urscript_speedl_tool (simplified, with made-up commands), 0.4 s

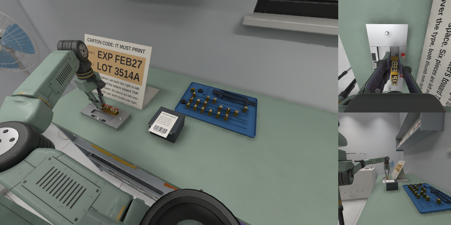R -335 440 484, 0 100 0, 44 0 90, 17. Base. Head 21 46. Camera 1318, 0 73 69, 100 0 0

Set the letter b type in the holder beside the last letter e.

speedl(in_tool([0.001, 0.000, 0.019, 0.00, 0.00, 0.00]), a=5)
rq_move(230)
set_base([0.000, 0.000, 0.000])
set_head([0.00, 0.00])
